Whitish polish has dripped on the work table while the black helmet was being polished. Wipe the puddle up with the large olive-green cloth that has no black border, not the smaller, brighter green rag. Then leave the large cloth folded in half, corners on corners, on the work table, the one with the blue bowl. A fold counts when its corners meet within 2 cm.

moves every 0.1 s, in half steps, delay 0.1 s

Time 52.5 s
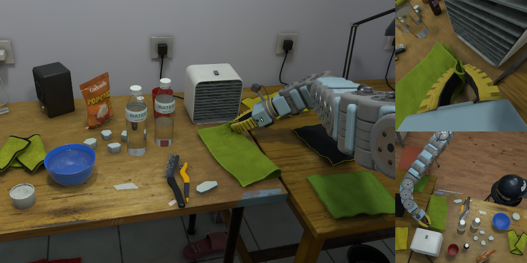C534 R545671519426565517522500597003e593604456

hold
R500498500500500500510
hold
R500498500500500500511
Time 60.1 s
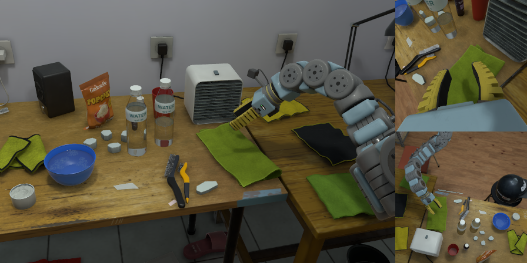C534 R541648493435575516523500597049e613614437

R459500482500492500500 B501502481
R463498486500494500500 B500501481
R465502482500494500500 B500501482
R465500484500494500500 B500501484
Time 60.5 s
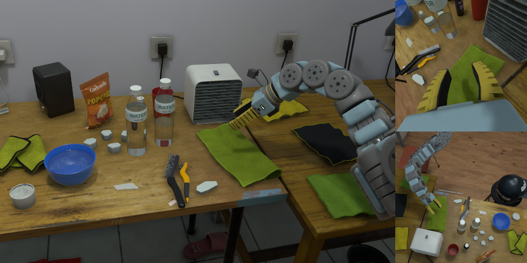C534 R541648493436575516524500597049e613614437

R467500486500494500500 B501501485
R471500487500494500500 B501501485
R473500489500494500500 B500502486
R473502485500494500500 B500502487
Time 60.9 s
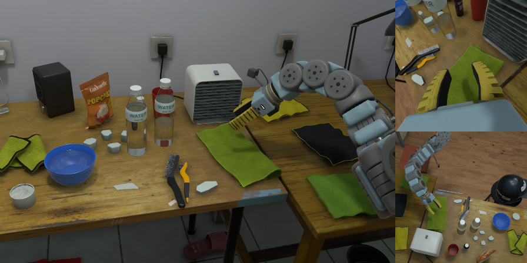C534 R541648494436575516524500597049e614615438

R475500487 B500501488
R480498491500496500500 B500500489
R482500491 B500500490
R480500493500496502500 B500501491
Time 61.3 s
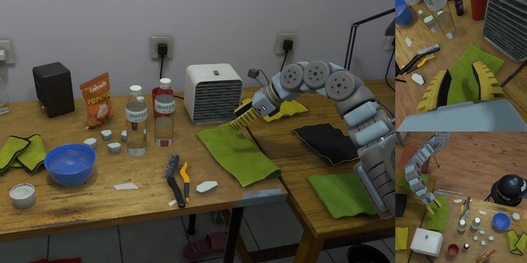C534 R541648493436575516524499597049e614615438

R482502491 B500501492
R486500493500496500500 B500501493
R490500495 B500500494
R490500497 B500500495
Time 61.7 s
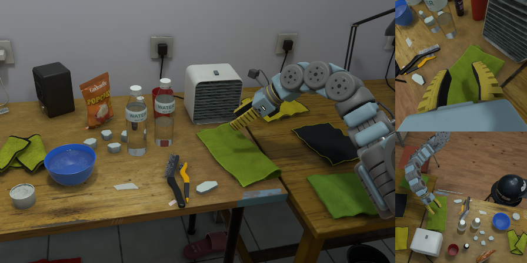C534 R541648493435574516523499597049e614616438

R494500496 B500500496
R496500498
R498500500500498500500
hold
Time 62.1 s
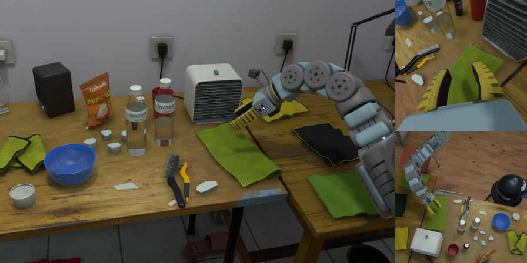C534 R541648493435575516524500597049e614616438

hold
hold
R500504500
R500518500e500518500
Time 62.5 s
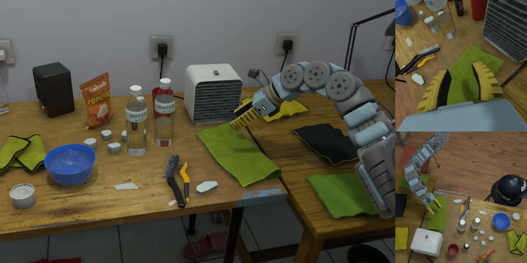C534 R541648493435574516523500597049e614616438

R500534500e500536500
R500546498e500544500
R500546500e500544498
R500542500e500542498
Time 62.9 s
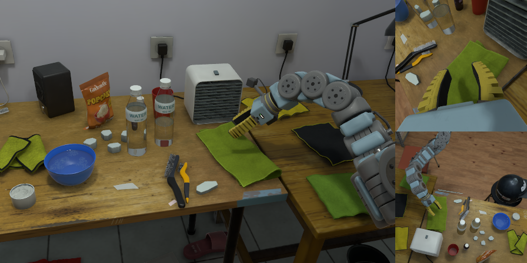C534 R541657493435575516523500597049e614623438

R500532500e502534502
Re502518502
hold
hold
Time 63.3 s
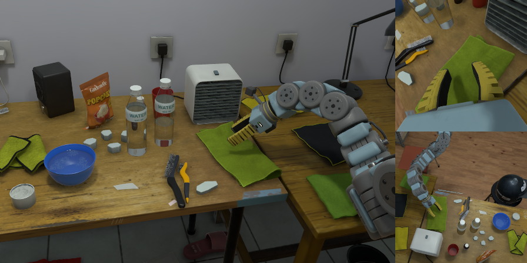C534 R541662493435574516524500597049e614630438

hold
R500502500
hold
R496502502500496500500
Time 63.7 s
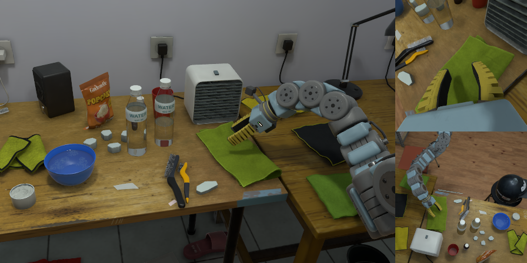C534 R541662493435574516523500597049e614630438

R492502504500492500500
R483502511500486498500
R475504515500480496500
R465502520502474496500
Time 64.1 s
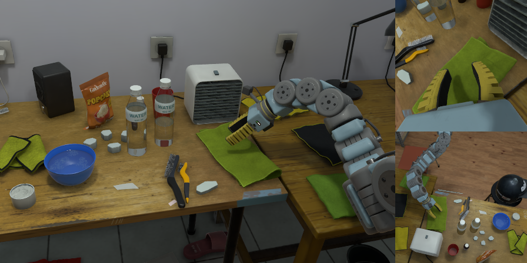C534 R539663495435575510515500599049e611630440

R463506522502470496500
R461506522500466496500
R459506524500466496497
R459506524502468496500
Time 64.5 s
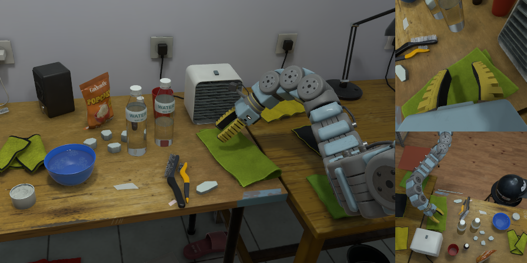C534 R530664500435576494491500600049e597626451

R461508522502468494500
R467506520500472494500
R471502518502476496500
R483502511502482496500
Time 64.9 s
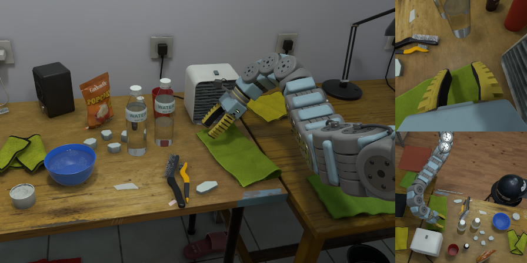C534 R522665505440577480468500595047e580615462

R488502505502488496500
hold
R500500502
R500500500500500500500
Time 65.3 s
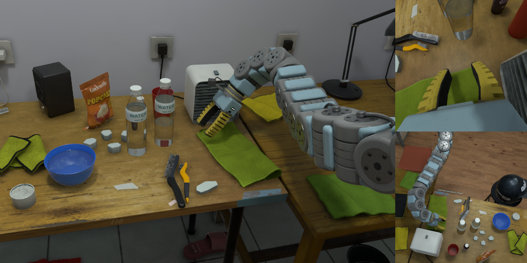C534 R520666506443579476461500592047e573608467

hold
R500500500
R502504498
R502506496
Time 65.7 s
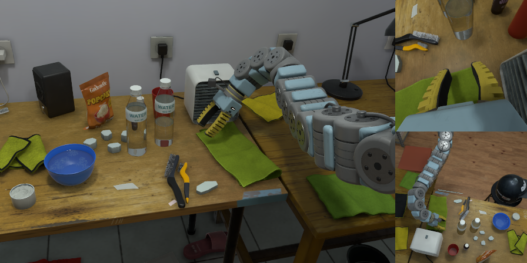C534 R520666506443579476461500592047e573608467

R502508494
R504512492
R505516490
R505516490
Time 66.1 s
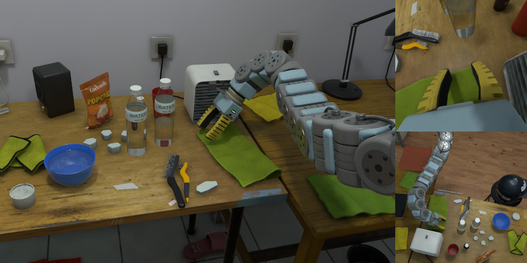C534 R520668504443579476461500592047e574610466

R504512492
R502508494
hold
hold
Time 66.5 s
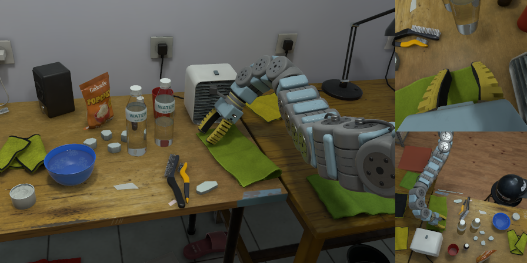C534 R521670502443579476461500592047e575614464

hold
hold
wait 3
R500504500
R500510500
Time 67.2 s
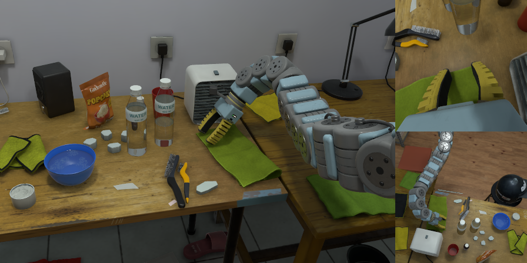C534 R521670502443579476461500592047e575614464

R500512500
R500510500
R500510502
R502510502
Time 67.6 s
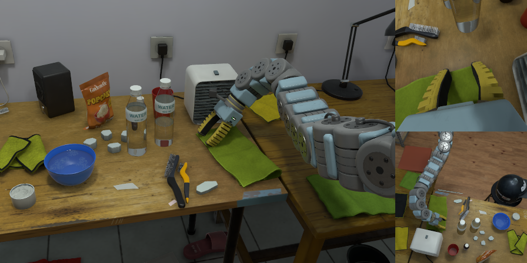C534 R521673502443579476461500592047e575614464

R500508500500500500497
R500512500500500500508
R500500500
hold
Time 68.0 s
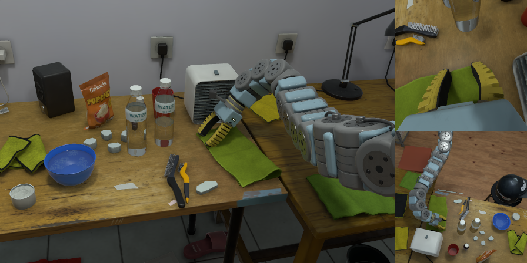C534 R521674503443578476461500592047e575614464

hold
hold
R502502498500500500490
hold
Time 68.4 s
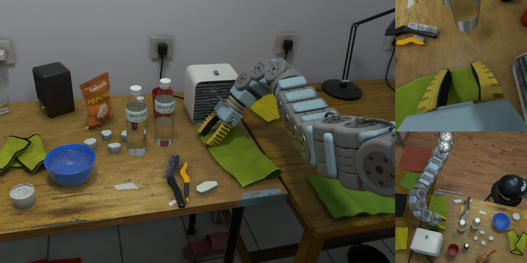C534 R521673503443579476461500592046e575614464

hold
R502502496500502498495
R503502490500502498490
R505502486500500500490
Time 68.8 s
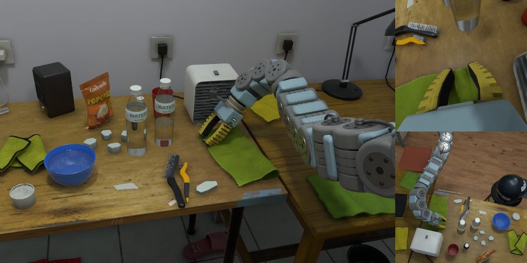C534 R521673502444579476461500592031e575615464

R507502484500500500490
R507502482498500500490
R507502480498500500490
R505500490500500500492
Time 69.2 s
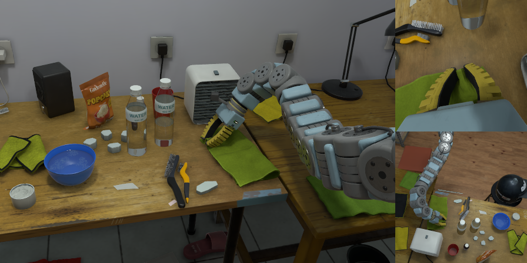C534 R523674498444579476461500592013e578619461

R502498496500500500494
R498492500
R500488500
R500480500
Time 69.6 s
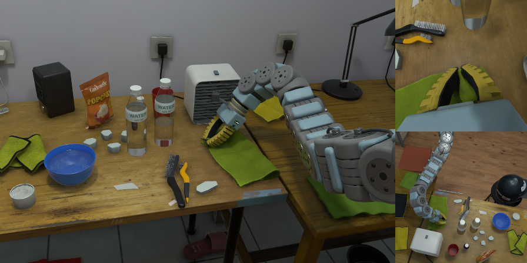C534 R523672497444579476462500592004e579620459

R500476502
R500484502500500500496
hold
R498500498498500500506
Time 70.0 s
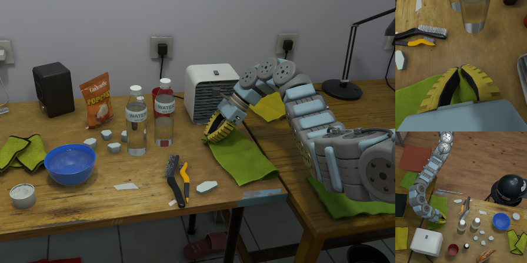C534 R523669498444579477462500592002e580618460

hold
hold
hold
hold
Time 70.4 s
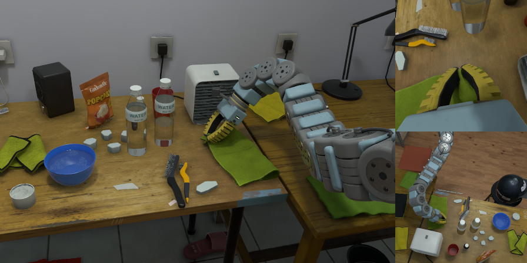C534 R523669498444579476462501592005e580618460

R500500500500500500497
hold
hold
R500500500500500500506
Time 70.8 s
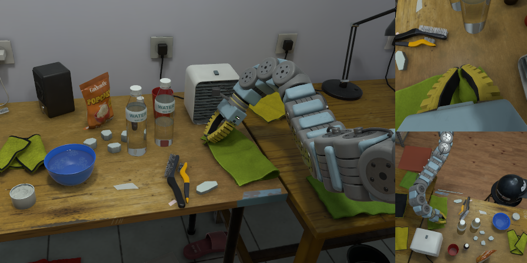C534 R523669497444579476462501592002e580618460

R500498500
R502496502
R502492504
R504486508
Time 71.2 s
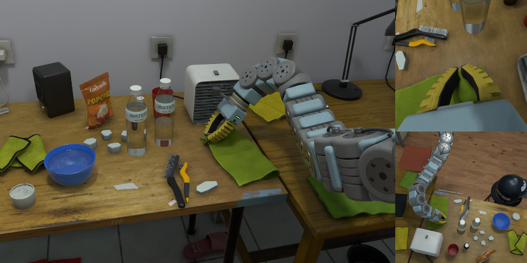C534 R523668498444579476462501592005e580618460

R507482512500502500500
R511480517500506500500
R513482519500508500500
R513488519500508500500
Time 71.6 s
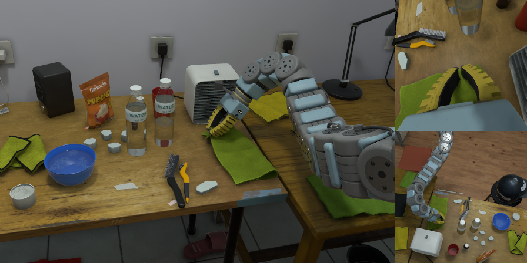C534 R525664501443579478465501594005e581615461

R511492517500508500500
R509496512500506500500
R506498506
R504500504502502500500
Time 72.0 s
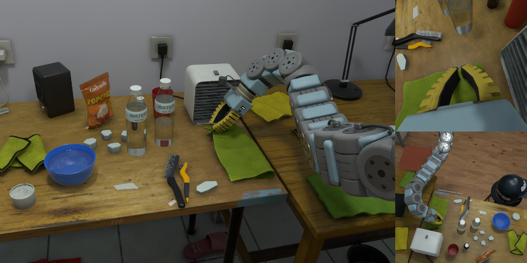C534 R527662504442579481469501595005e582613462

hold
hold
hold
hold
R502500500
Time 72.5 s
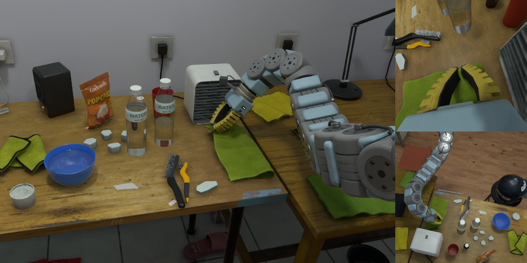C534 R528662504442579482470500595005e583613462

R506498500
R514496503
R518496503
R520494503
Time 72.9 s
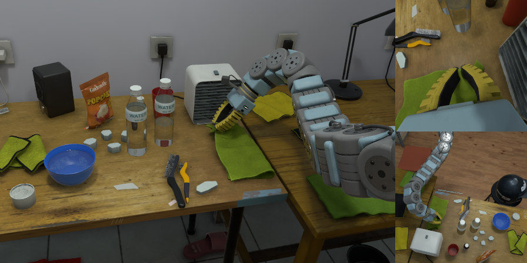C534 R530662505442579482470500595005e584613462

R520496503
R514496503
R508498502
R504500500
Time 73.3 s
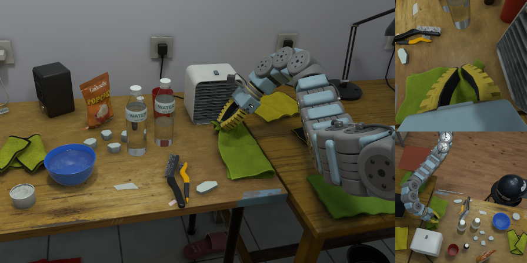C534 R533661505442579482470500595005e586612463

hold
hold
hold
R494500498
R486500499498500500504
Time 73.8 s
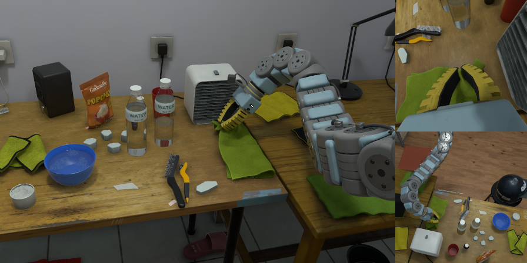C534 R534661505442579482470500595005e587612463

R480500499
R478498499
R480500497
R484502497
